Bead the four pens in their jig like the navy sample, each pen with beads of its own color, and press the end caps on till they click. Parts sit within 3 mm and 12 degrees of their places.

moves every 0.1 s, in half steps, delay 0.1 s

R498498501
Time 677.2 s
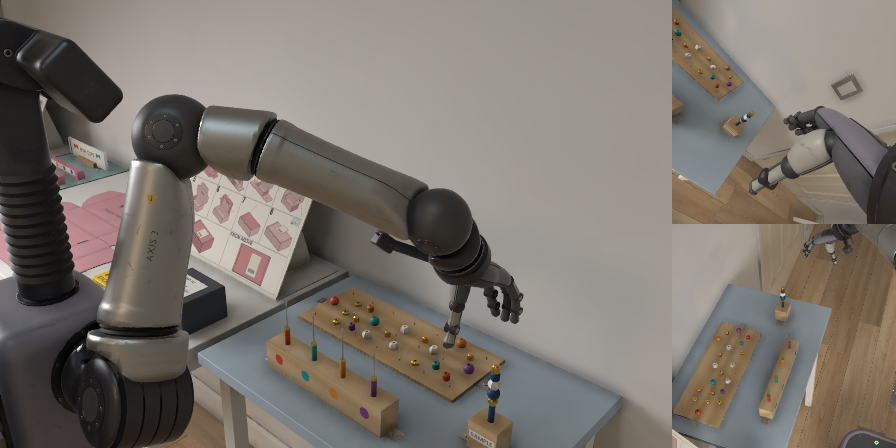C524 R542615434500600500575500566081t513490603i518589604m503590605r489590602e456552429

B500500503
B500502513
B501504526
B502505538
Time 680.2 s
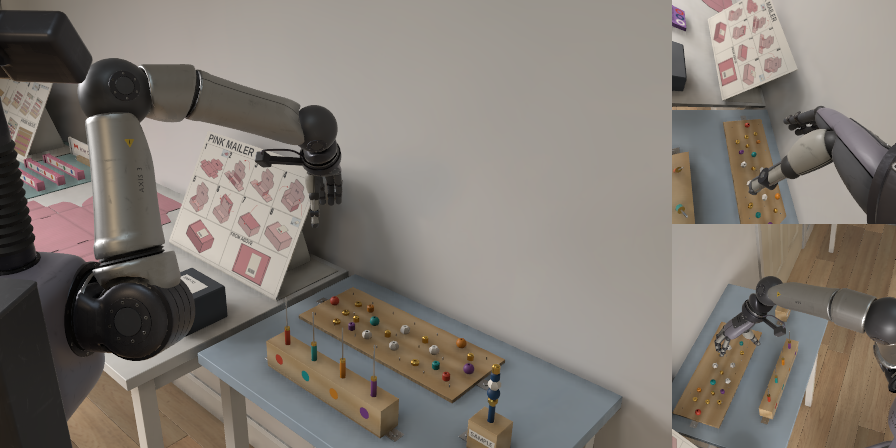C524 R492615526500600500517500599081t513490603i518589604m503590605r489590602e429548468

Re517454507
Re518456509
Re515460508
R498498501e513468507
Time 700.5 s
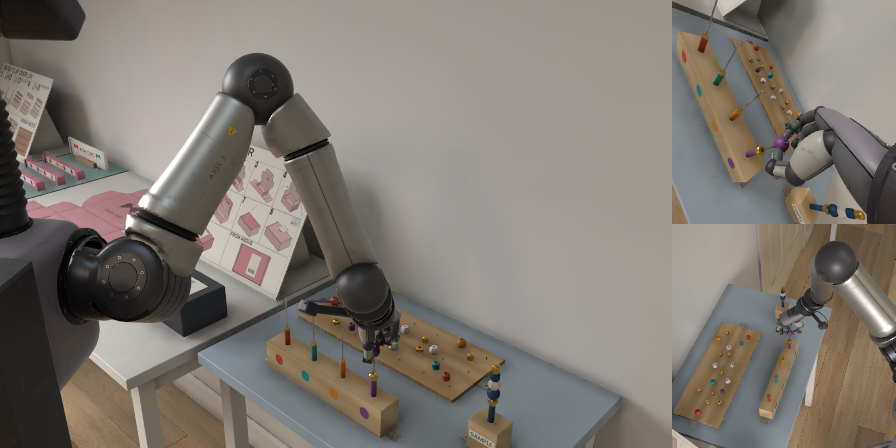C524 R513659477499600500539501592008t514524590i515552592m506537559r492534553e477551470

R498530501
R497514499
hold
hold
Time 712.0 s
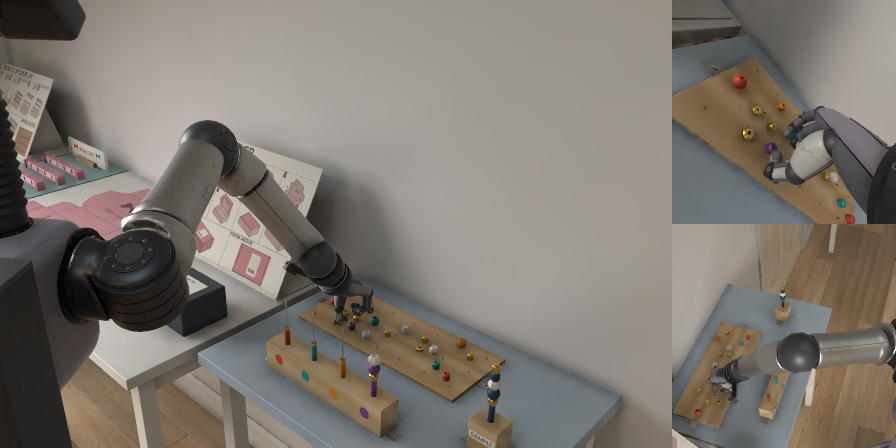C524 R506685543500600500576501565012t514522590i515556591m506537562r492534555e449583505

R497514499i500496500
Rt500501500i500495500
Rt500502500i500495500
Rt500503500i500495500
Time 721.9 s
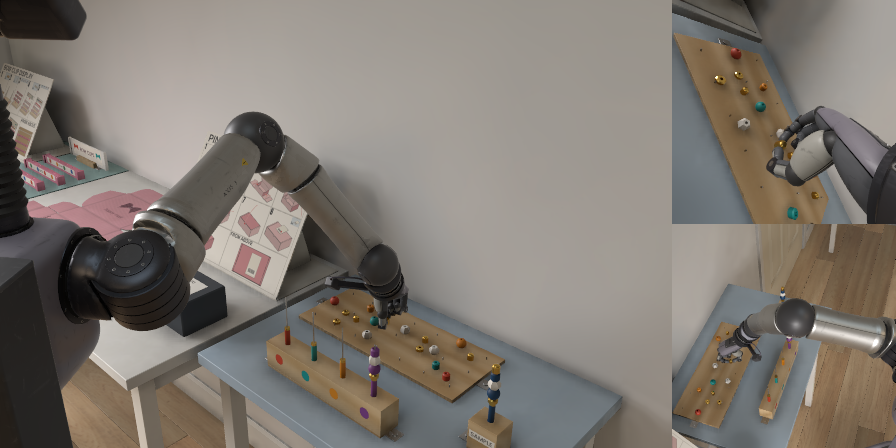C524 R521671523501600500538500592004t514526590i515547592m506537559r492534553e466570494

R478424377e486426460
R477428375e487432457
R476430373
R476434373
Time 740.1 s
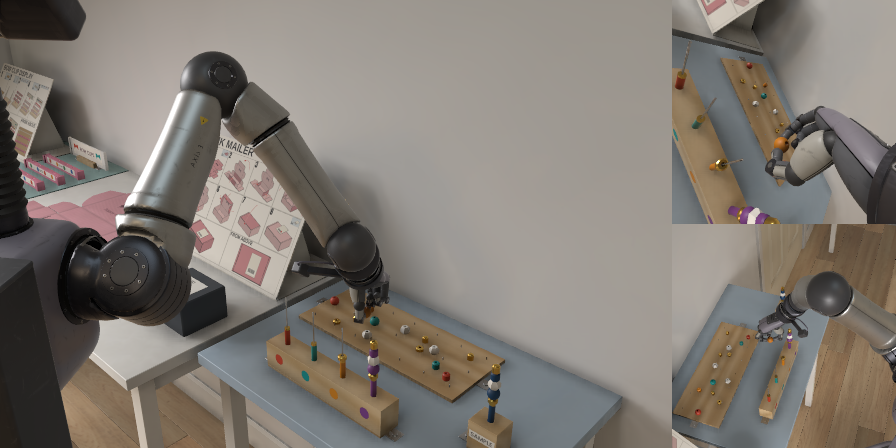C524 R507649493500600500539499592007t514524591i515551592m505537559r492534552e454548482

R461490477
hold
R490498494
hold
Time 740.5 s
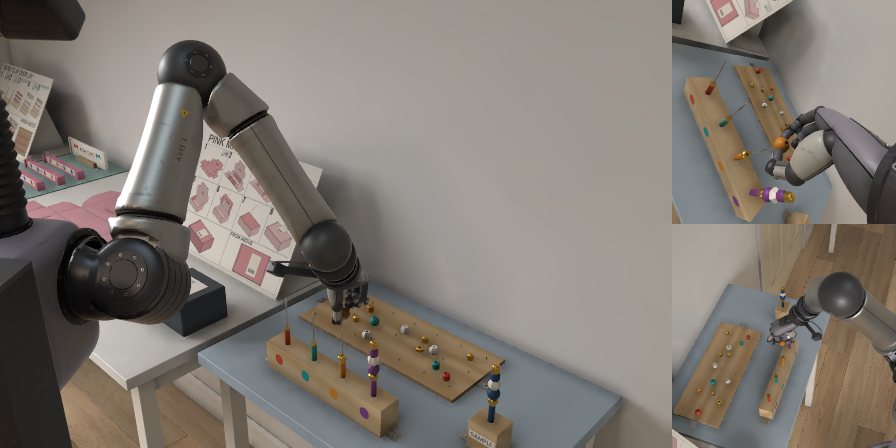C524 R501647489500600500538500592007t514524591i515551592m505537559r492534552e451546481

hold
hold
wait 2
R496510502
R496522502502500499500
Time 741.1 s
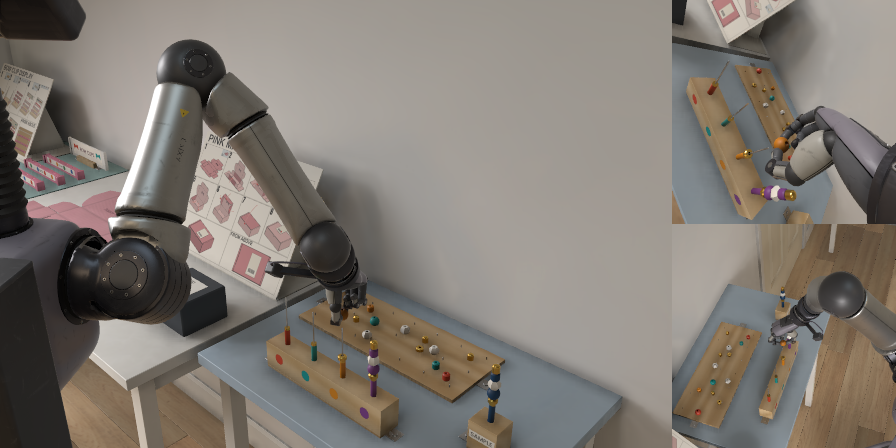C524 R501647489500600500538500592007t514524591i515551592m505537559r492534552e451546481

R496524502
R498520501
R497516499
R497516499
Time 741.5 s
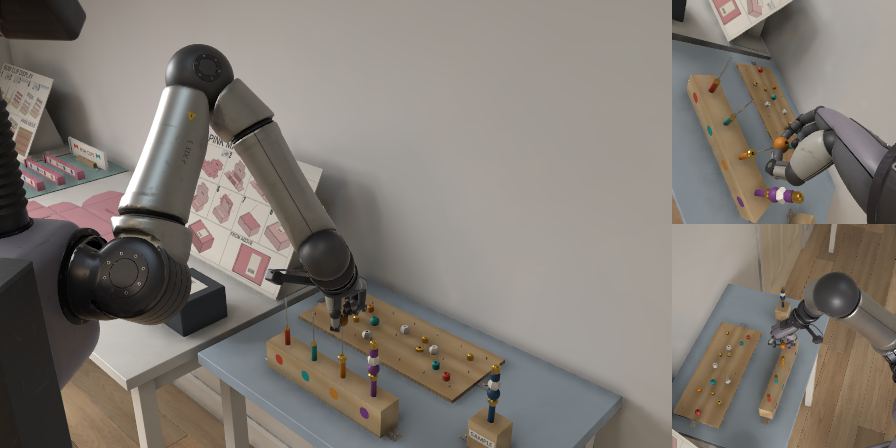C524 R501651489500600501538499592007t514524591i515551592m505537559r492534552e454548483

R497530499
R498546501
R498560501
R498562501
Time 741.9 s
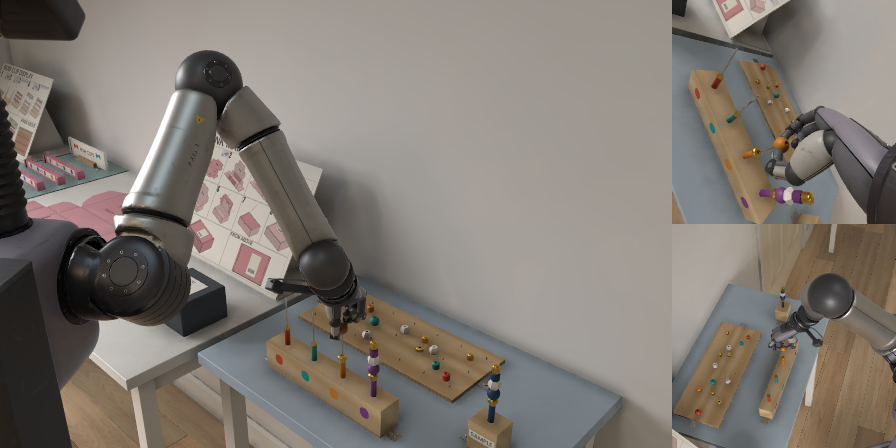C524 R501656489500600501538499592007t514524591i515551592m505537559r492534552e458553485

R498550501
R497532499
hold
hold
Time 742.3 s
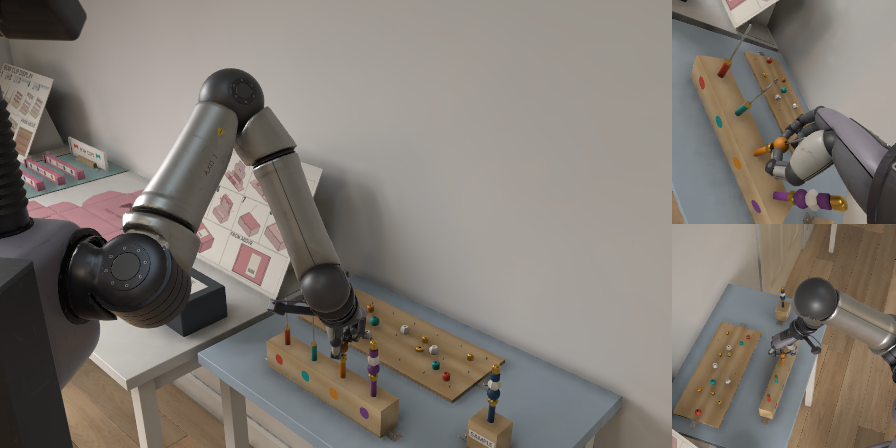C524 R501664490500600501538499592007t514524591i515551592m505537559r492534552e463558488

hold
hold
hold
R500500500
R500502500t501500500i500499500
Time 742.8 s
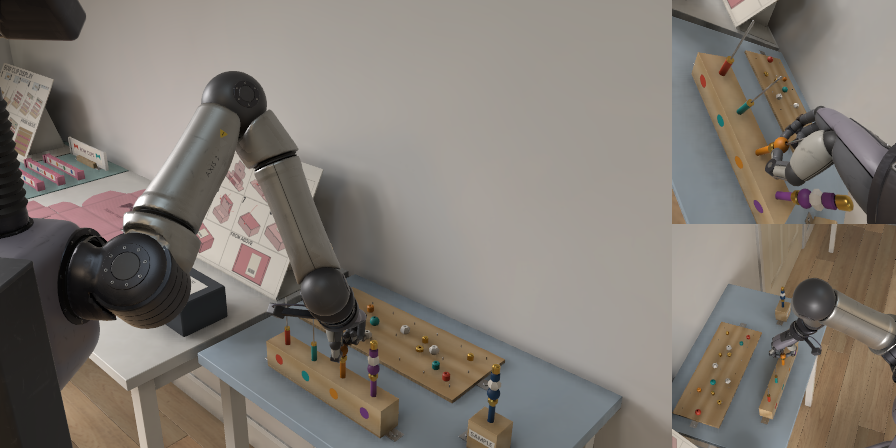C524 R501665490500600501538499592007t514524591i515551592m505537559r492534552e463558488

Rt500498500i500502500
R498496501t500497500i500503500
R497478499t499495501i500504500
R497456499t499492501i499510500m500500501r500500501e470470489
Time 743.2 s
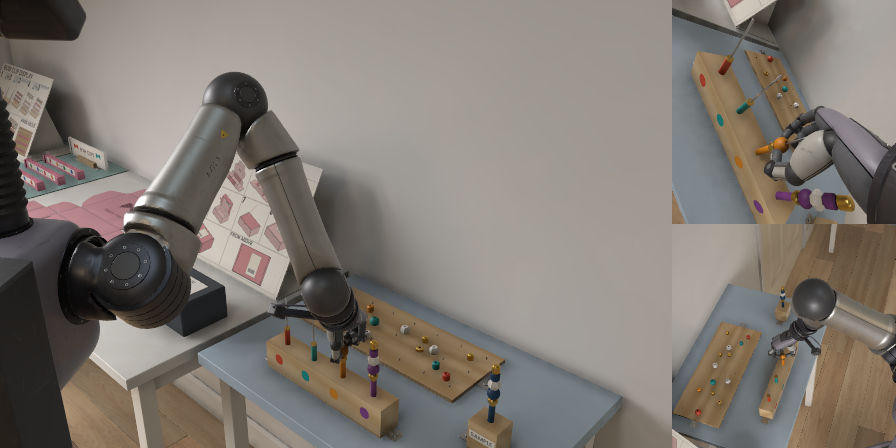C524 R501664490500600501538499592012t515521591i515554592m505537559r492534552e463558488

R497422504t499494500i499510500m500500502r500500502
R500400513500496500500t500497499i499507499
R508406543500486500500m500500502r500500502
R516436571500474500500
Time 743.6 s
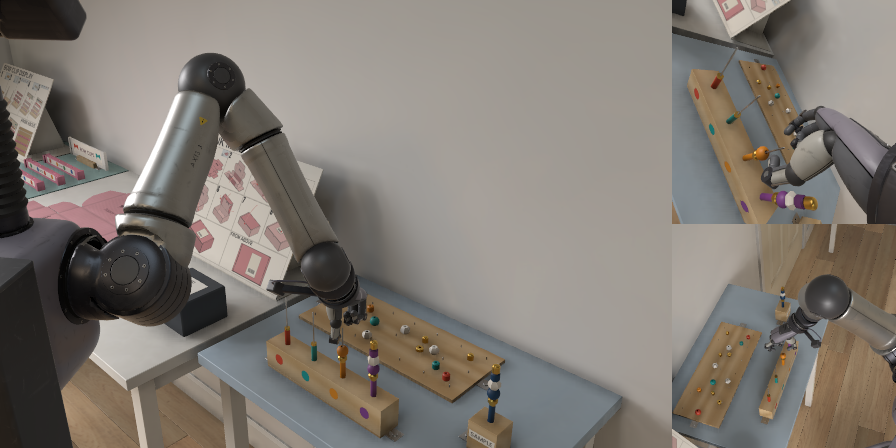C524 R501651492500600501536499593022t514515591i514563591m505537561r492534554e454549483

R522484596500468500500
R523526607500464500500
R523558607500466500500
R523576603500466500500
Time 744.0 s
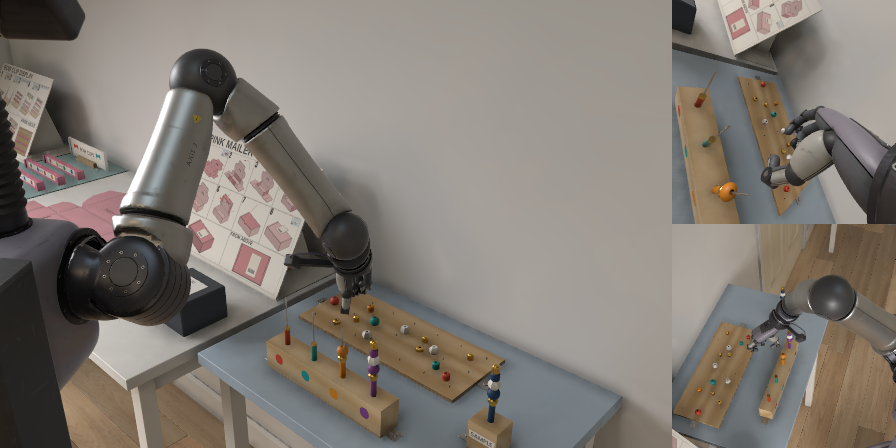C524 R505652508500600500518500598022t514515590i514563591m505537562r492534555e456552486

R521584599500470500500
R521590595501470497500
R521594590502474499500
R521594586502476499500
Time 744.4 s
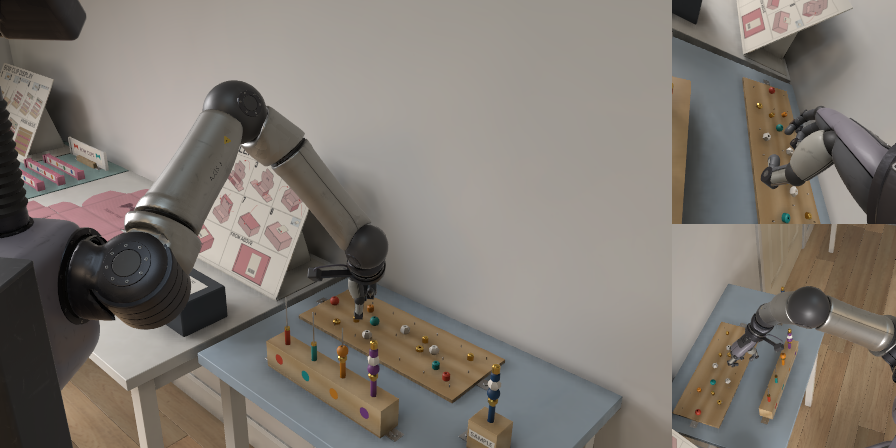C524 R509666524500600500501500600022t514515590i514563591m505537562r492534555e464566493

R519584573502482499500
R516568557502488499500
R511548539
R507530523
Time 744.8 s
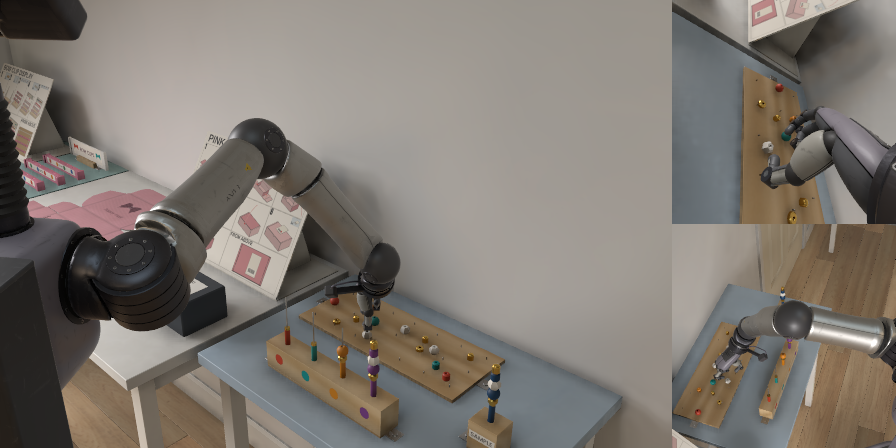C524 R512679534499600500492500600022t514515590i514563591m505537562r492534555e470580497

R504514512
R500506504
hold
hold
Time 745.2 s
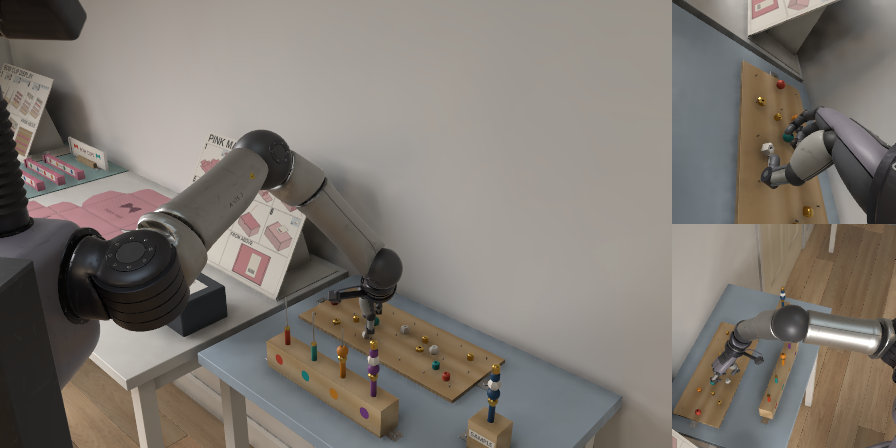C524 R513681536500600500492500600022t514515590i514563591m505537562r492534555e470582497

hold
R499522498t500504500i500496500
R499542498t500505500i500495500
R499546498
R499530498499500498500t500503500i501495500
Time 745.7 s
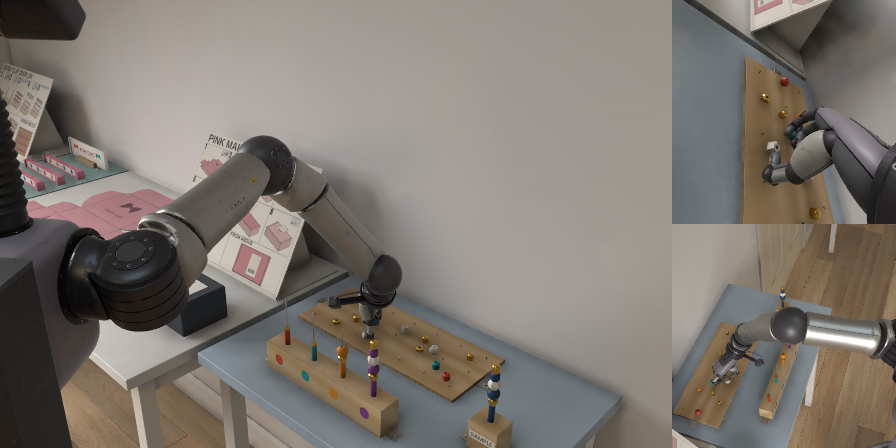C524 R513686536500600500492500600016t514519591i514559591m505537562r492534555e472586498

Ri501495500
R496504497t500502500i500495500
R497500499t500502500i500495500
Rt500503500i500495500
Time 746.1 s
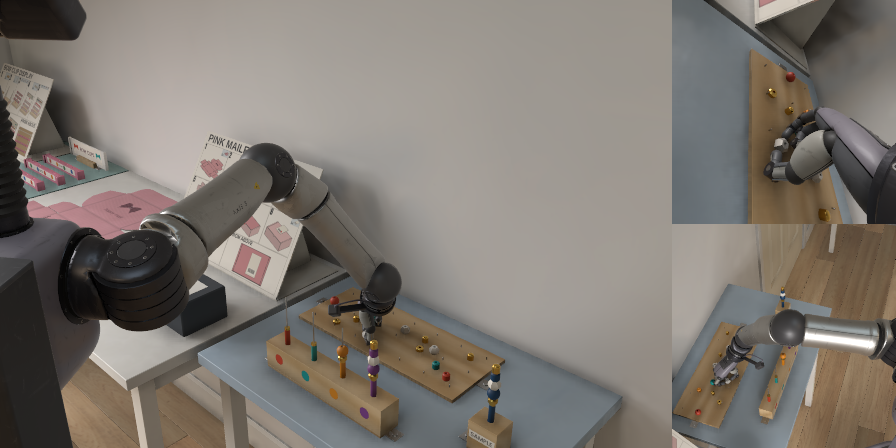C524 R513688536500600500492500600011t514522591i515553591m505537562r492534555e472588498

Rt501504500i501495500
Ri501495500
Rt500500499i500499499
R497496499m500500498r500500499
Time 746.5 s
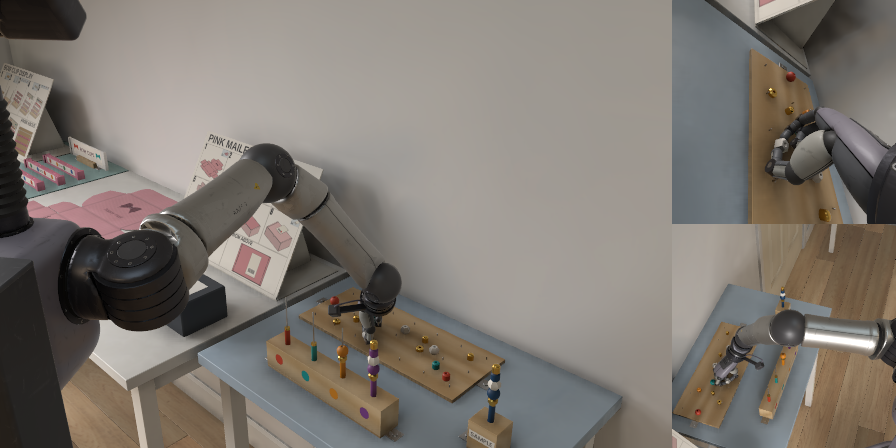C524 R513688536500600500492500600008t515523591i515550592m505537562r492534555e472588498

R497488499r500500498
R497474499t500502500i500498500m500500498
R496454493500502500500
R495434480500504500500
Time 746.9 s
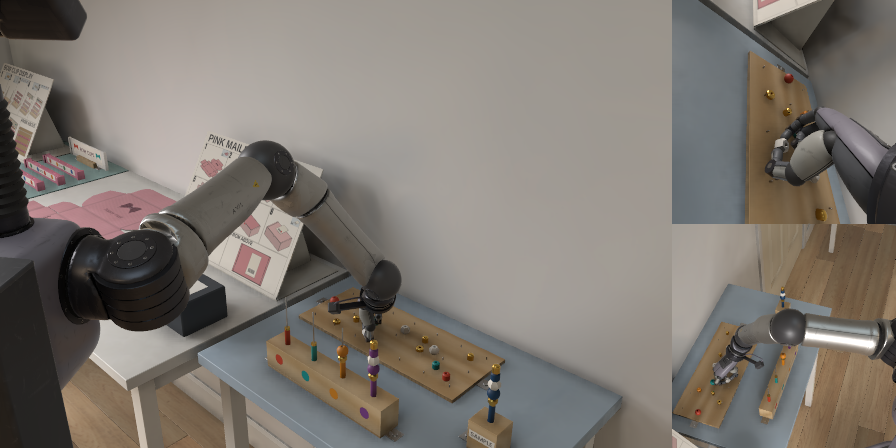C524 R513685536500600500492500600007t514524591i515551592m505537560r492534553e471585498

R487412457500514500500
R481400431500524500500
R474396410500534500500e452390471
R471400394500538500500e446394465
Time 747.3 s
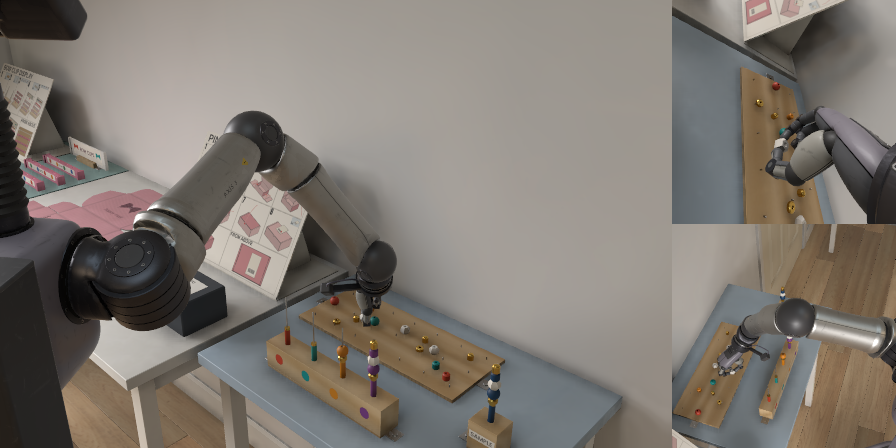C524 R511670527500600500503500600007t514524591i515551592m505537560r492534553e466570495

R469406386500540500500
R467412382500540500500
R467420378498538501500
R466428376498536501500
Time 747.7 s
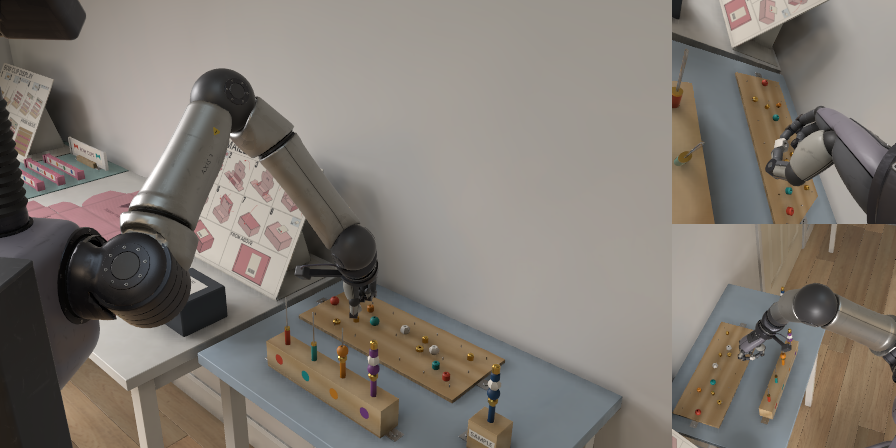C524 R506656508501600500525500597007t514524591i515551592m505537560r492534553e457554488

R468442388498528501500
R473458408501518502500
R481476436
R487488457498504501500
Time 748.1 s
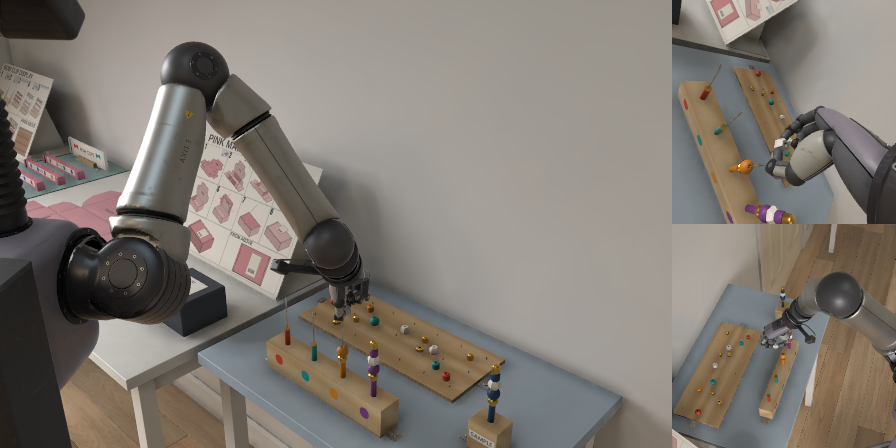C524 R502648492500600501537499593007t514524591i515551592m505537560r492534553e452546480

R493494477
hold
hold
hold
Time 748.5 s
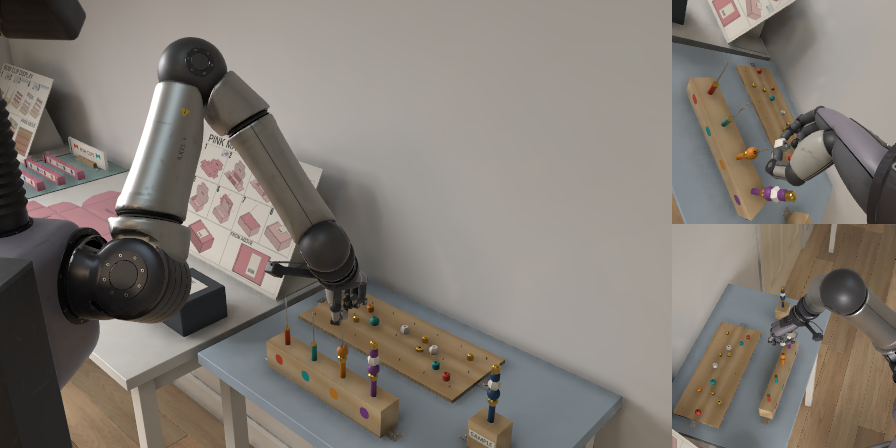C524 R501647489500600500538500592007t514524591i515551592m505537560r492534553e451545479

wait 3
R497512499504500498500
R497522499505500497500
R497526499
R498520501
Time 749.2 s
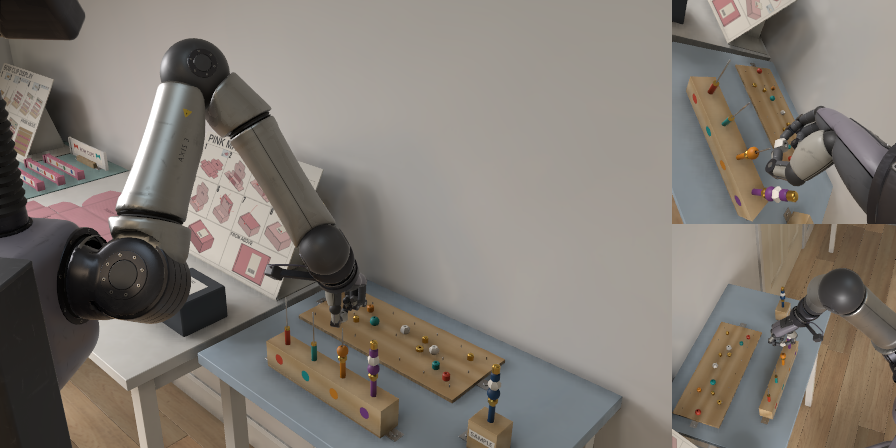C524 R501649489501600501538499592007t514524591i515551592m505537560r492534553e454547481

R496516502
R496516502i501497498m500500499r500501499
R497534499
R498552501
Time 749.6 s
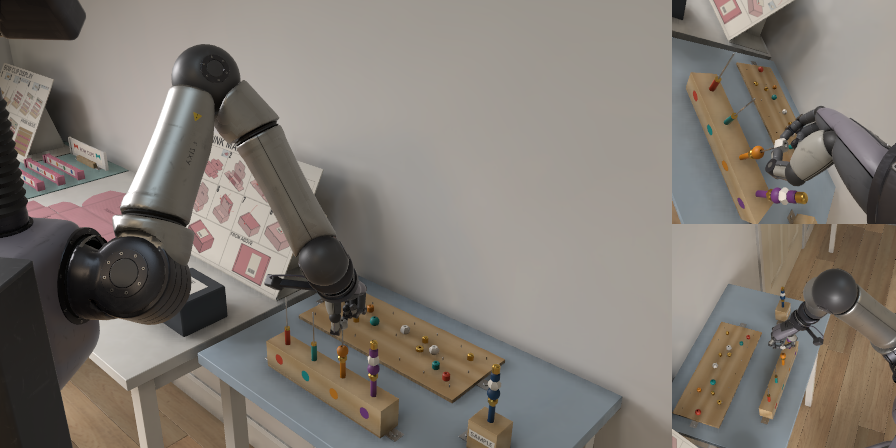C524 R501653489501600502538498592007t514524591i515550592m505537559r492534553e456549482

R498550501
R498534501
R497516499
hold
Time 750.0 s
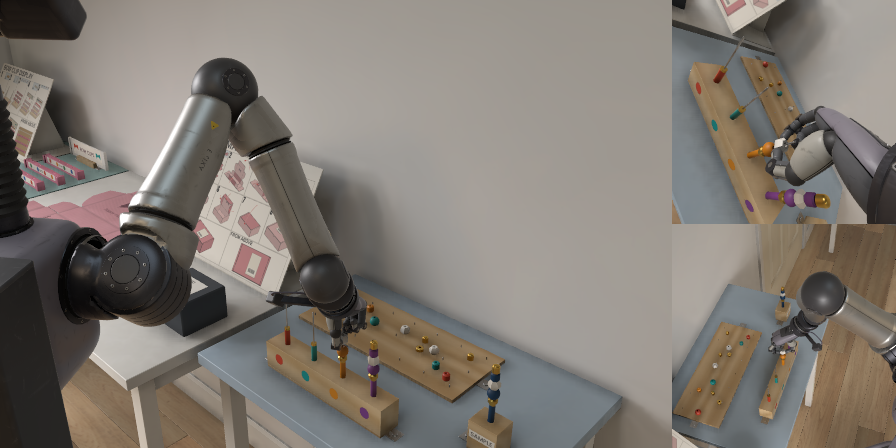C524 R501660490501600502538498592007t514524591i516550592m505537559r492535552e461554485

R497500499
hold
hold
R498500501i500499500
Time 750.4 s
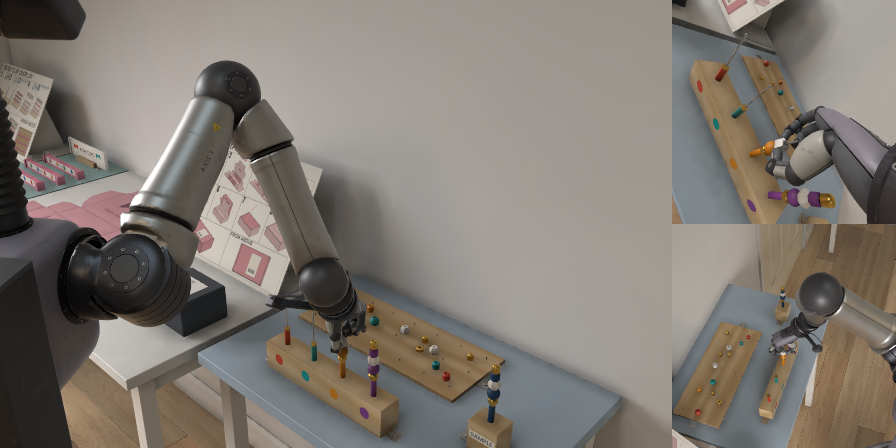C524 R501660490501600502538498592007t514524591i516550592m505537559r492535552e461554485

Rt501500500i500499500
Rt500498500i500501500
R497496499t500497500i500503499
R497480499t499495500i500504499
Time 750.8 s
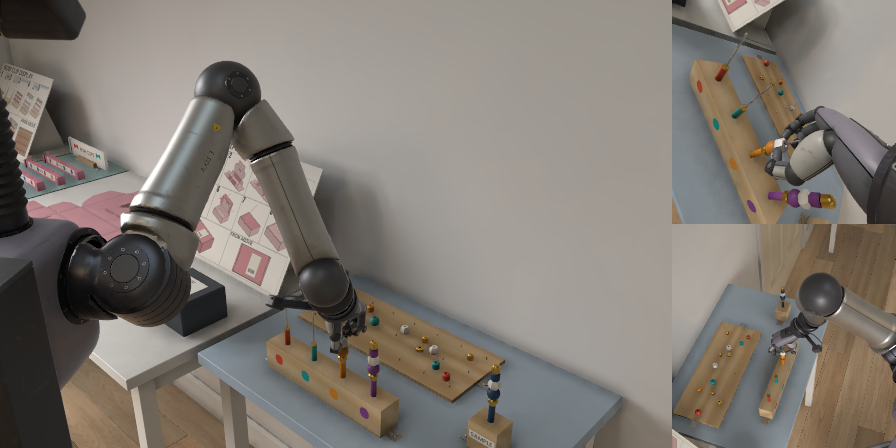C524 R501660490501600502538498592009t515522591i515552592m505537559r492535552e461554485

R498458501t499494500i499508500m500500501r500500501e468472485
R498424510500502500500t500497499i499507500m500500502r500499502e441452472
R501402524500506500500i499505500m500500503
R506404555500516500500t500501500r500499502
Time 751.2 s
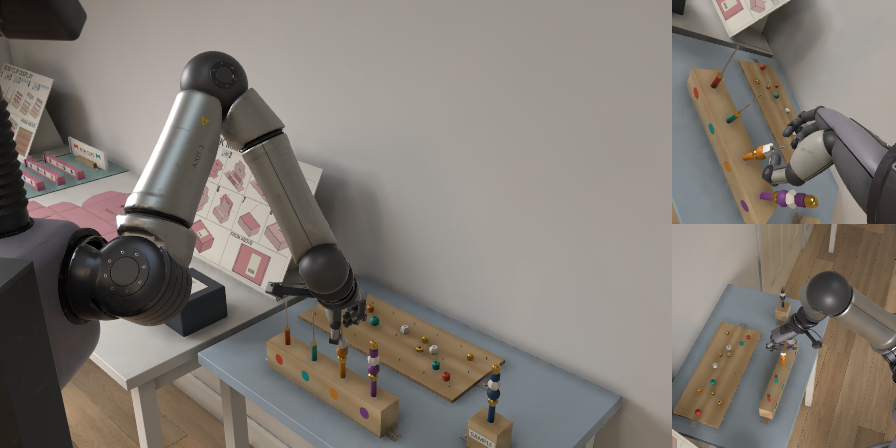C524 R501651491501600502539498592018t514517590i514560591m505536561r492534554e454548482

R511426584500526500500
R517464608500534500500r500500501
R519498621500536500500
R519526625500538500500
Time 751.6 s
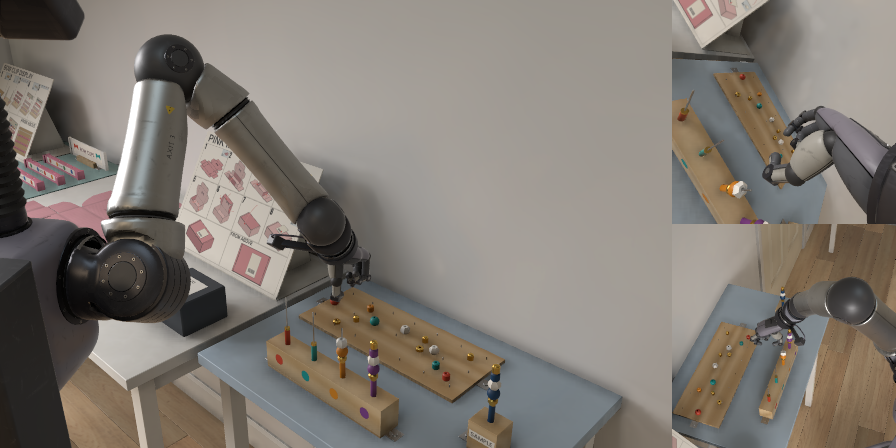C524 R504643506501600501553499585018t514518591i514560591m505537562r492534555e443545482

R518544623500536500500e493554557
R516556620500534500500e505562558
R516564615500534500500e517564556
R516570611501532502500e533566551
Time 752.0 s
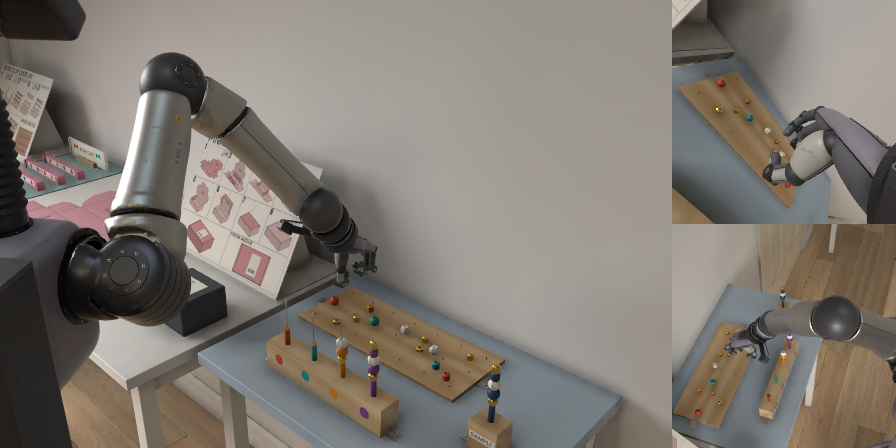C524 R507651526501600500569499573018t514518591i514560591m505537562r492534555e443554490

R519572607501532502500e547566544
R519576605502530499500e563570535
R521578604502530499500e575576529
R521582599500528500500e581588526
